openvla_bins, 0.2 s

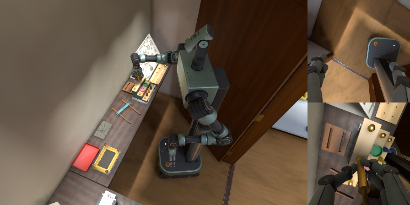R -138 -209 1778, 4 60 80, 100 0 -5, 2, tips 0 -10 145, 12 11 146, -12 8 146. L 128 402 1488, 0 66 75, -10 -75 66, 126, tips 0 75 145, 12 -74 147, -12 -74 147. Base. Camera 1513, 1 -59 -81

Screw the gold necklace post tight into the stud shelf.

128 127 129 127 175 195 0 128 128 128 128 128 128 128 128 127 128 128 128 128 128 128 255 128 128 128 128 128 128 128 128 128 128 128 128
